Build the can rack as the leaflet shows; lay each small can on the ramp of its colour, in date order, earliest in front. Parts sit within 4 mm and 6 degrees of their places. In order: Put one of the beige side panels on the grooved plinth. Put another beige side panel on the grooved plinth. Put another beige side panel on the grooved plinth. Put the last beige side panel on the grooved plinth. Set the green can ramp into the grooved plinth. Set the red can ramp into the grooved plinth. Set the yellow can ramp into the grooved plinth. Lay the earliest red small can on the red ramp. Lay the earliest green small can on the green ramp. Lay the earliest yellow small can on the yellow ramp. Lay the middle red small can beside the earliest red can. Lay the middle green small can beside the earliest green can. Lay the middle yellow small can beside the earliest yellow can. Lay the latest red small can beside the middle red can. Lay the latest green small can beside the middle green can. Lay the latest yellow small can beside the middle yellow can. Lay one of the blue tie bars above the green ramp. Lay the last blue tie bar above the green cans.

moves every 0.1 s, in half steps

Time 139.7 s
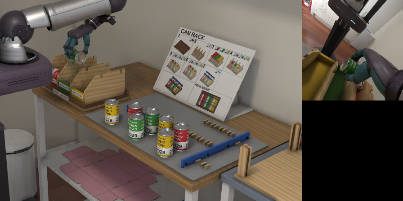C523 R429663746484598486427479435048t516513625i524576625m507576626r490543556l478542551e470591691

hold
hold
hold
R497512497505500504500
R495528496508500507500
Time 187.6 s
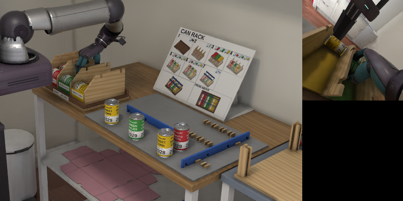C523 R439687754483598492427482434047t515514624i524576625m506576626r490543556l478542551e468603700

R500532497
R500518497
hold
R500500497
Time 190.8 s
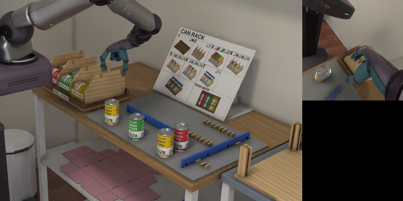C523 R473661696488599502410489541064t515507625i524586626m506586626r490540566l479539559e464570623

R570500388495564493500e440480414
R568498390495564493500
R568498390494566495500
R568498390495566496500
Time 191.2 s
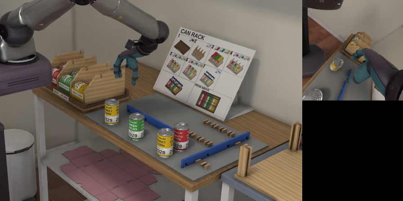C523 R485661677492600503432493573064t515507625i524586626m506586626r490540566l479539559e453567609

R567500389495566496500
R567500389497564495500
R567498389495564493500
R568500390495564493500
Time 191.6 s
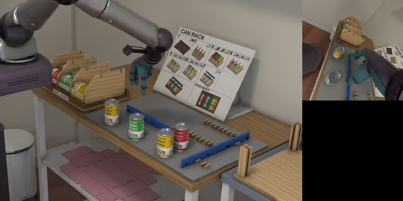C523 R497661657496600503465496594064t515507625i524586626m506586626r490540566l479539559e444565600

R567504391494562495500
R567514391495556496500
R565532397495544496500
R559552403498532496500
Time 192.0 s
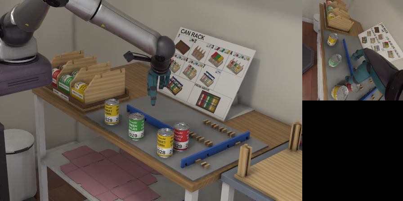C523 R510663638499600501499499600064t515507625i524586626m506586626r490540566l479539559e440567595

R553568414
R545572426498508499500
R535564443
R525548461
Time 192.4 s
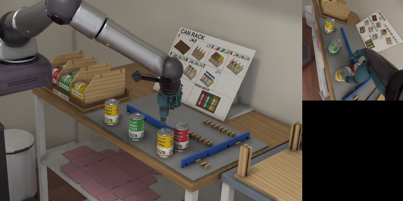C523 R518675625499600501507499600064t515507625i524586626m506586626r490540566l479539559e445578592

R513526479
R503510490
R498502499
hold
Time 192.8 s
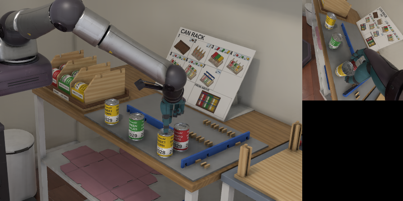C523 R520679622500600500507500600064t515507625i524586626m506586626r490540566l479539559e447582591

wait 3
R497498503
R496498505
hold
hold
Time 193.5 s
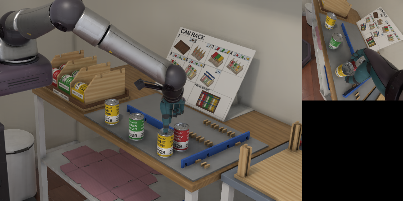C523 R520679622500600500507500600064t515507625i524586626m506586626r490540566l479539559e447581591

hold
R497512500
R497526500
R499544502
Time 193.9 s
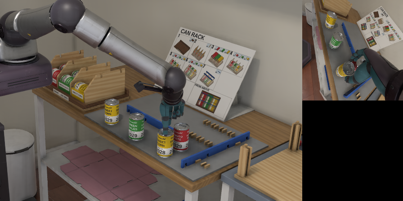C523 R520681622500600500507500600064t515507625i524586626m506586626r490540566l479539559e447583591

R499550502
R499550502
R497540500
R497526500
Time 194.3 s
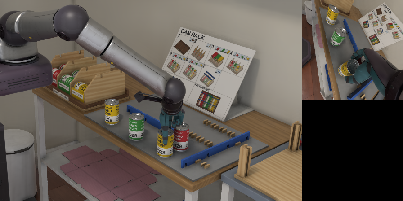C523 R520690622499600500507500600064t515507625i524586626m506586626r490540566l479539559e449588591

hold
hold
hold
Rt500505500i500495500m500494500
Rt500511500i500489500m500488500
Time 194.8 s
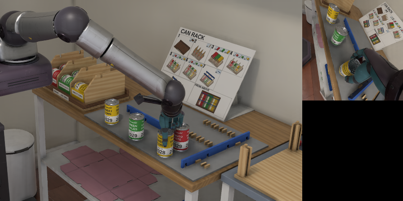C523 R520691622500600500507500600058t515510625i524584626m506582626r490540566l479539559e450589591

Rt500511500i500488500m500487500
Rt500506500i500488500m500493499
Rt500502500i500500499m500497499
Rt501510499i499499499m500495498r500500498l500500498
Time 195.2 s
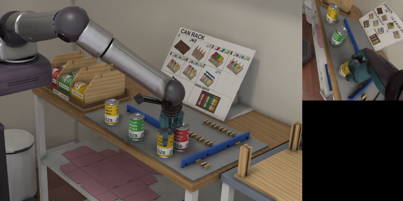C523 R520691622500600500507500600050t515512625i524577625m506577626r490540566l479539559e450589591

Rt501518498i499496499m500493498r500500497
Rt501518497i499494499m500492497l501500497
R499494502t501519497i499491499m500489497r500500497
R499478502r500500497l501501498
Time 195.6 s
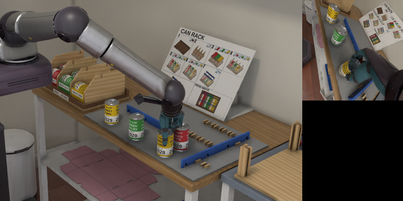C523 R520691622500600500507500600048t515514625i524577625m507577626r490540562l479539556e450589591

R499456502l501501498
R497428500r500500497l500500498
R497406500l500500498e476450500
R499392502e473444503
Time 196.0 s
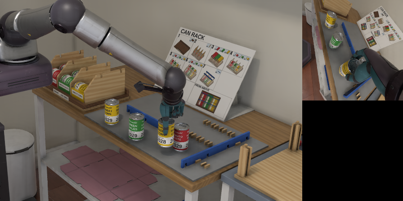C523 R520678622500600500507500600047t515514625i524577625m507577626r490540559l479540553e447583591

R497390503r500501498l500501498e474440509
R496394517501494498500
R491406538504488495500
R486440572506476490500r500501499l500501499
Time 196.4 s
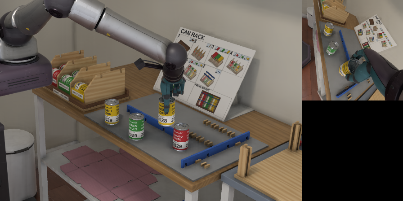C523 R520661626502600501502499600047t515514625i524577625m507577626r490541557l478541552e443572593

R479476601509466487500
R477502622510458485500
R477512628512456484500t500518497r499501499
R476514629510458482500
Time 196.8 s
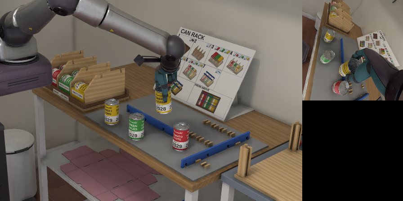C523 R516661647510599508478494597047t515514625i524577625m507577626r490542556l478542551e445571595

R474514628510458482500
R474512628510458482500
R475514627513456482500
R477514628513456482500
